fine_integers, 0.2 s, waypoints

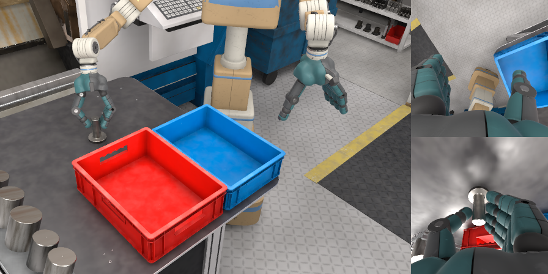R 584 -524 79, 35 13 -93, -34 94 0, 31, tips 0 -31 180, 43 26 183, 14 26 183, -14 26 183, -43 26 183. L 705 213 289, 1 13 -99, 36 -93 -12, 156, tips 0 97 180, 43 -93 183, 14 -93 183, -14 -93 183, -43 -93 183. Camera 1826 -126 990, -80 1 -61, -4 100 7
58366,-52365,7948,-4756,27278,970,3093,0,-3112,17962,4273,2561,18304,1425,2561,18304,-1424,2561,18304,-4273,2561,18304,70497,21345,28867,-29672,-5510,-442,15640,0,9661,18023,4274,-9337,18344,1425,-9337,18344,-1424,-9337,18344,-4273,-9337,18344

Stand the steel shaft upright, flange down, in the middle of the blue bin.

58369,-52370,7943,-4754,27282,972,2458,0,-2901,18063,4273,2161,18404,1424,2161,18404,-1424,2161,18404,-4273,2161,18404,70494,21347,28856,-29679,-5507,-429,15640,0,9662,18022,4273,-9338,18343,1425,-9338,18343,-1424,-9338,18343,-4273,-9338,18343
